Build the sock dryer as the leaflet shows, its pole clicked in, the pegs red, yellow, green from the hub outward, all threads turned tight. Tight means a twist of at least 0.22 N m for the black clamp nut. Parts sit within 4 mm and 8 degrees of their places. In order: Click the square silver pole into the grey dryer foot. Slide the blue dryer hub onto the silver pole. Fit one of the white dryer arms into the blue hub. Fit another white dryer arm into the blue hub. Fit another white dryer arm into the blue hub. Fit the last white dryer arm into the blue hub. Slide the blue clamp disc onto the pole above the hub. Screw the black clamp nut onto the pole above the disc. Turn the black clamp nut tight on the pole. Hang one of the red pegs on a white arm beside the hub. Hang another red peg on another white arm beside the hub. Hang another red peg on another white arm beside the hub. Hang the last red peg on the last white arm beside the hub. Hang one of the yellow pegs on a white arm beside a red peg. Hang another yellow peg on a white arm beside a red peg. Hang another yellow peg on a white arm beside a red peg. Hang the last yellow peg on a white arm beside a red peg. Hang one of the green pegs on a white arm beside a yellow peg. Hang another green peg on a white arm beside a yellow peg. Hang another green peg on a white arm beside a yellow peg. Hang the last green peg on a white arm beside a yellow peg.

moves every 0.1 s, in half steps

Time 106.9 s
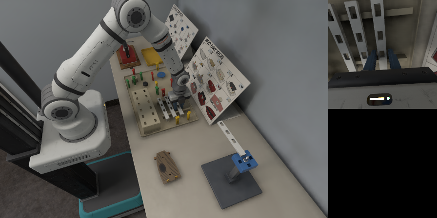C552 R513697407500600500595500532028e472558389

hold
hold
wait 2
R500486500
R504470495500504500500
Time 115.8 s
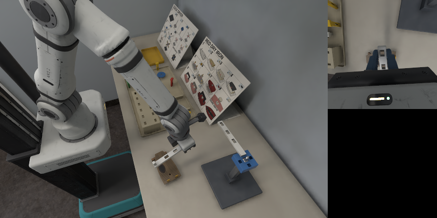C552 R514663331517598511551501414020e449532341

R502488501513464481500
R502488501515464482500
R500488500519462481500
R500488500524456479500
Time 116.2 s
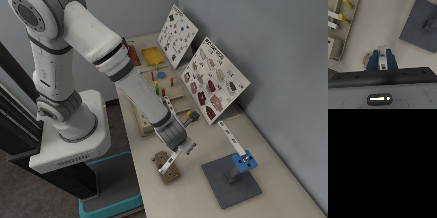C552 R514660331526592529574501432020e447532337

R502490501532452475500
R504492501545444473500
R504494501556440473500
R509498499568442475500
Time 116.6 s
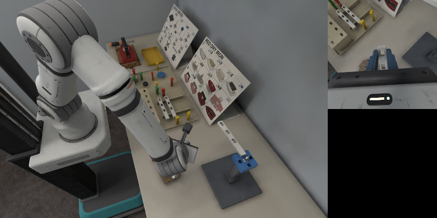C552 R514659331523572566594501466020e453540324

R514504496575450477500
R519514494584466482500
R522524493587482487500
R522530493581492492500
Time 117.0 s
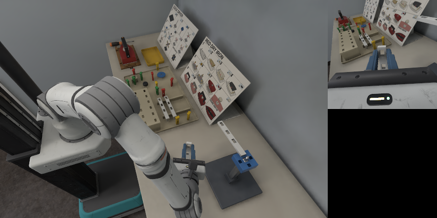C552 R518662329512521597599500488020e469567304

R519530494568498493500
R514526496548500495500
R510518497528500497500
R504508499513500500500
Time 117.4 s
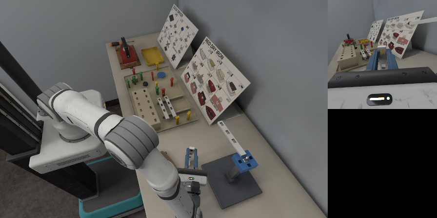C552 R521666328512492599599500488020e477590298

hold
hold
R500500500500500500500
hold
R500502500
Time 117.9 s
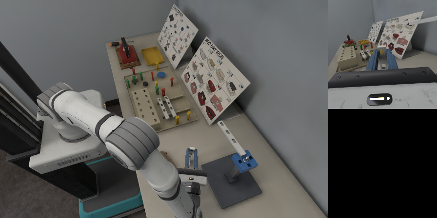C552 R521666328512490599599500488020e478592298

R499502502
R499504502
R500504500
R500504500
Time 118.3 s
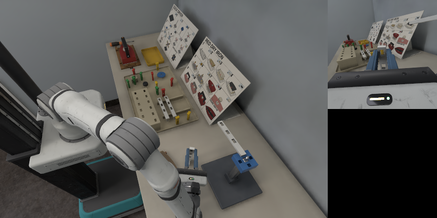C552 R521667329512490599599500488020e478592298

hold
R500502500
R500504500
hold
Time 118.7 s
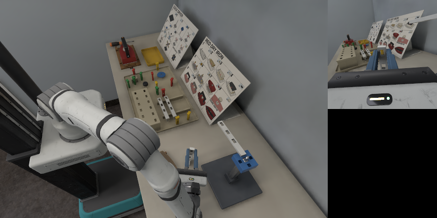C552 R521668328512490599599500488020e478593298

R500502500
R500502500
R500504500
hold
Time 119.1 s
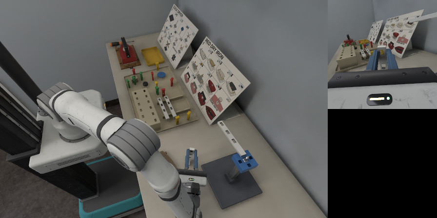C552 R521668328512490599599500488020e478593297

R500500500
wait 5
R500500500500500500533
hold
hold
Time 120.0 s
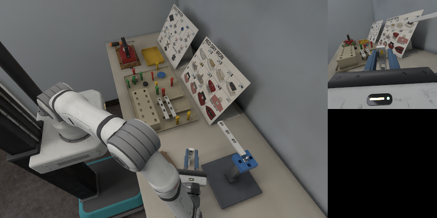C552 R521668328512490599599500488030e478593297

hold
hold
hold
hold
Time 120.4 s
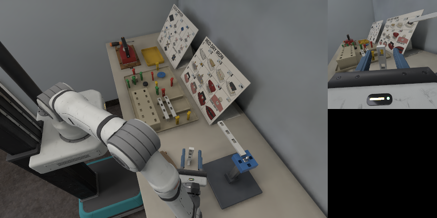C552 R521668328512490599599500488053e478593297

hold
hold
hold
hold
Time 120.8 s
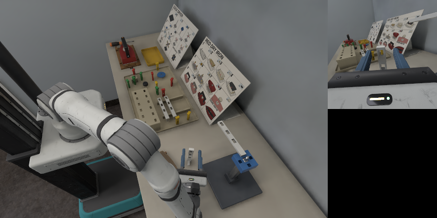C552 R521668328512490599599500488053e478593297

hold
hold
hold
hold
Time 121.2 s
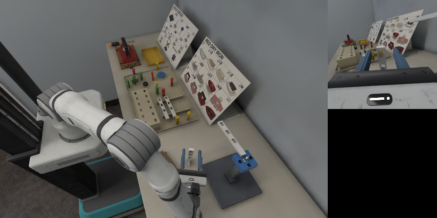C552 R521668328512490599599500488053e478593297

hold
hold
R500500500494500500506
R500500500485500501500
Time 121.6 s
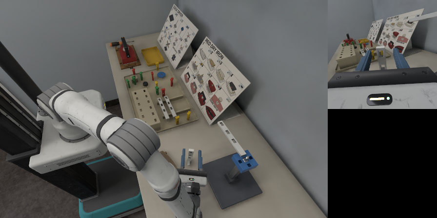C552 R521668328512493599599500488053e478593298

R499496502470500502500
R497494501456500504500
R497488501441498505500
R500486500430498508500
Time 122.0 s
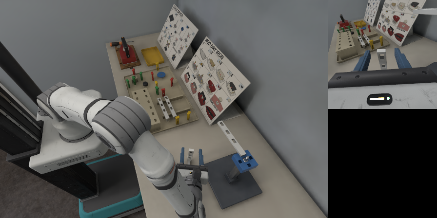C552 R521667329511526596599500489059e474578301

R500482500423500508500
R498484499422500507500
R498486499420498506500
R501490498419498508500
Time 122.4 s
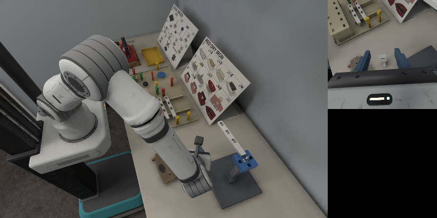C552 R521664329508573568599500489059e465553316

R499496502421500509500
R499500504423500508500
R500500506430498506500
R501500509439498505500
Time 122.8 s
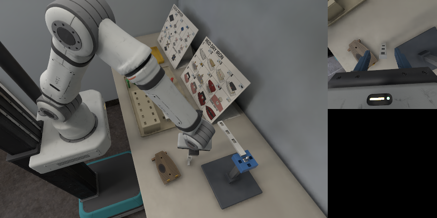C552 R521664329503596528599500489059e459540334

R501506509447500505500
R501514509452500505500
R501520509454500505500
R499524508456500504500
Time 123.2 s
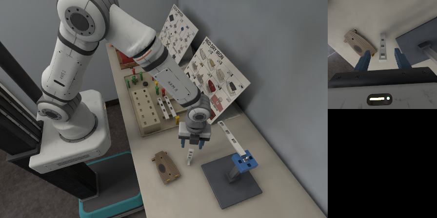C552 R522667332499599490599500489059e460539345

R500528506456500504500
R500532506456500504500
R501536509452500505500
R501540509447500505500
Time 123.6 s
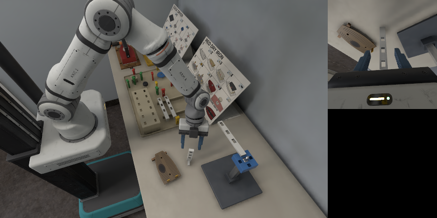C552 R522672333495593463599500489059e468545355

R501544509439500507500
R502544507433500505482
R502534507435498503500
R501520504446498503500
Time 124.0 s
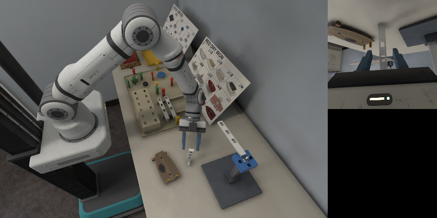C552 R522681335492565424599500489045e481561369

R500508500461500504500
R499504497476500502500
R498502499489500501500
hold
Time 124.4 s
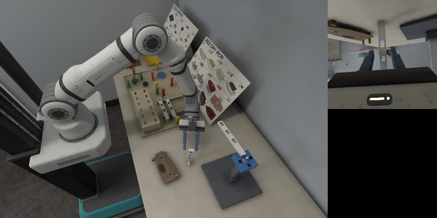C552 R522682335491553415599500489041e485569375

R500498500
hold
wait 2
R499506491503502499500
R498514480504504499500
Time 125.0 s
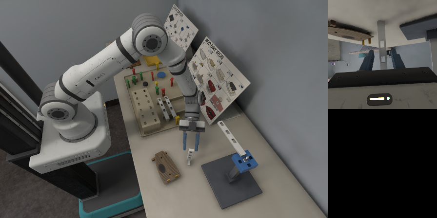C552 R522683334490554416599499488041e485569375

R499518472505504498500
R499520472505504498500
R498516476
R498514480
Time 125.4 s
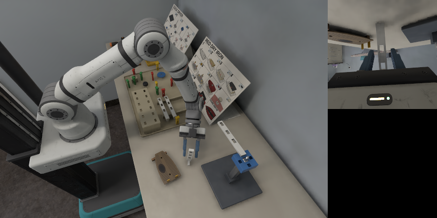C552 R522686329489556418599499486041e487571370

R498506489
R498502495
hold
R500500500500500500460
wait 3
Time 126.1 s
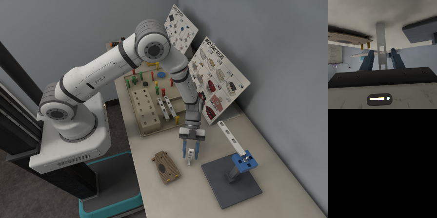C552 R521687328489556418599499486041e488571370

hold
hold
hold
hold
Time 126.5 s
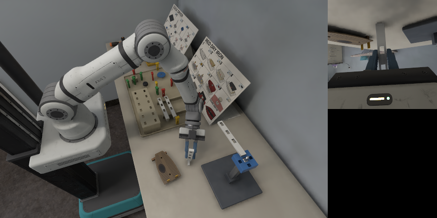C552 R521687328489556418599499486020e488571370

hold
hold
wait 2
R500482500
R500460500
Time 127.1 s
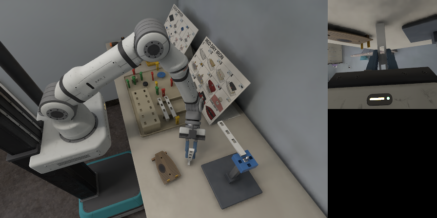C552 R522685328489556418599499486019e487571369

R500424500
R498396499
R500376500
R501370498500502500500
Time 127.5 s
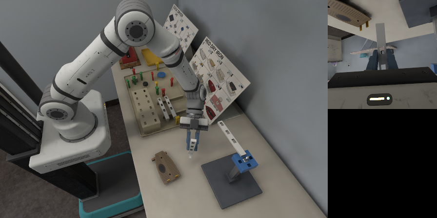C552 R521667328489556418599498486019e478557368

R504370495504504495500
R510372491511506485500
R517382481525512470500
R527396471536520455500
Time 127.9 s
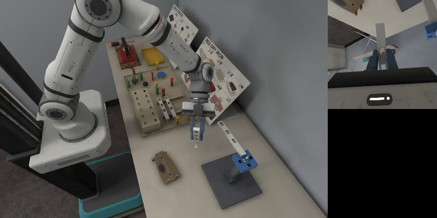C552 R524639325493567426597486479019e461540363

R534418461545526448500
R539438459550530447500
R543462455553532450500
R548480451554536453500
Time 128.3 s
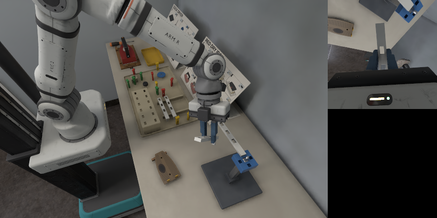C552 R532627316509588453579465450019e447530352

R552500446557538458500
R554510442558538461500
R555522438559538463500
R555530436562538468500
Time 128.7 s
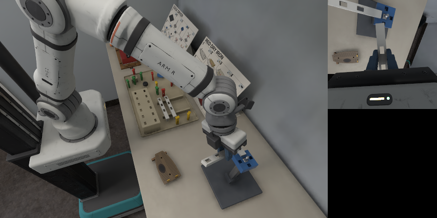C552 R542630304527595486552474419019e447532341

R552536440560536474500
R548540447556532479500
R534540463541522486500
R517536481523512493500
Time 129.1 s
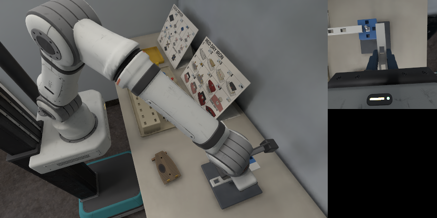C552 R551637293539591512533498405019e455540327

R506522496510506497500
R502508501503502499500
hold
hold
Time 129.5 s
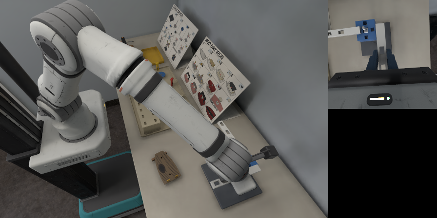C552 R551639293540591513531500405019e456542325

hold
R491504514
R482506528
R475510542
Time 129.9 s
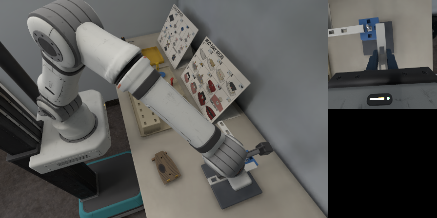C552 R549640297540591513531500405019e455540326

R474512546
R479518537
R486522523
R494522511
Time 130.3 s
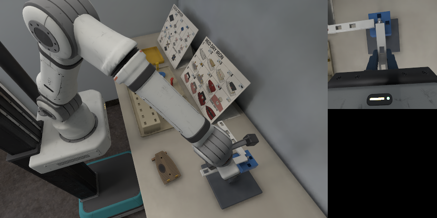C552 R545644303540591513531500405019e453538329

R499518504
R500510500
hold
R499502502
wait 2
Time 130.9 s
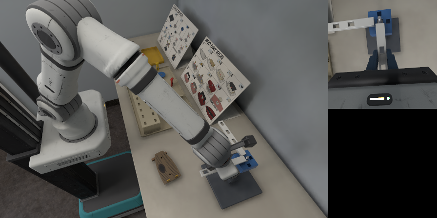C552 R546646304540591513531500405019e454539329

hold
R499508502
R500518500
R500522500
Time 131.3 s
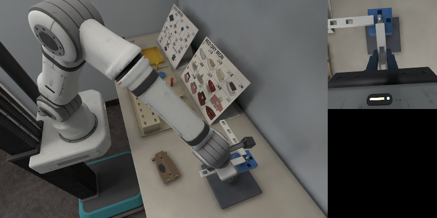C552 R546649304540591513531500405019e455539329

R500520500
hold
hold
hold
R499502502499500502511
